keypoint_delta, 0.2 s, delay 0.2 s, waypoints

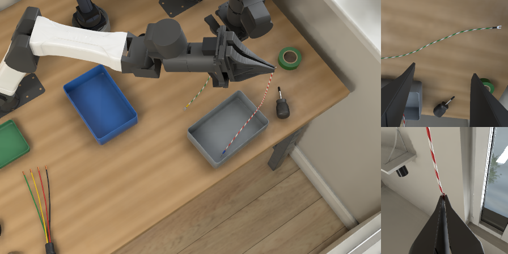R 172 968 486, 96 -25 -12, 13 4 99, 3. L 114 1219 742, 0 100 1, 84 -1 54, 75. Camera 1373, 2 94 35, 100 -2 0

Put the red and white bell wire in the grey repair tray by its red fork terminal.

R495554492512541532506540523 L499500499501499501501500500
